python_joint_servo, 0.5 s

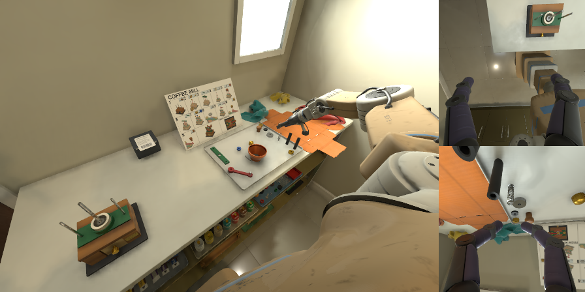R joints 89 74 -122 49 -22 19 10, 457 -741 105, 61 -16 -78, 25 97 0, 30, tips 0 -23 146, 0 23 147. L joints 170 23 -144 101 -76 65 -130, 314 302 437, 0 0 -100, 0 -100 0, 126, tips 0 75 146, 0 -74 147. Torso joints 517. Base. Head -36 42. Camera 86 -51 593, 60 -43 -67, -58 -81 0
right.servo_j([1.561, 1.291, -2.128, 0.853, -0.375, 0.337, 0.170])
right.gripper.move(0.030)
right.move_thumb(0.000, -0.023, 0.146)
right.move_index(0.000, 0.023, 0.147)
left.servo_j([2.975, 0.393, -2.510, 1.759, -1.332, 1.135, -2.268])
left.gripper.move(0.126)
left.move_thumb(0.000, 0.075, 0.146)
left.move_index(0.000, -0.074, 0.147)
torso.move(0.517)
base.move(0.000, 0.000, 0.000)
head.move(-0.623, 0.729)

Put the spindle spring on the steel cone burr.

right.servo_j([1.540, 1.274, -2.128, 0.821, -0.362, 0.358, 0.181])
right.gripper.move(0.029)
right.move_thumb(0.000, -0.024, 0.146)
right.move_index(0.000, 0.022, 0.146)
left.servo_j([2.966, 0.380, -2.503, 1.748, -1.329, 1.139, -2.261])
